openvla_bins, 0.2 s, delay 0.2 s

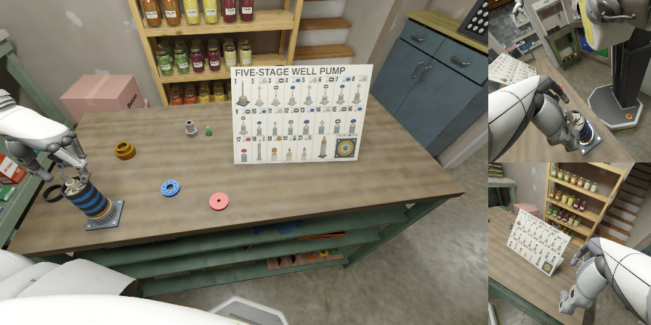R 469 -138 327, -28 67 68, -24 -74 63, 38, tips 13 14 127, 17 88 129, 7 47 80, -11 43 71. L -364 34 424, -1 80 59, -100 -3 3, 40, tips 13 -12 129, 16 -90 131, 7 -47 79, -11 -43 71. Base. Camera 512, 0 -65 -76

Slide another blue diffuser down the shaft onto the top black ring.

128 128 128 128 128 128 95 128 128 128 128 128 128 128 128 128 128 128 128 141 109 145 127 116 114 100 128 128 128 128 128 128 128 128 128 128 128 128 128 128 128
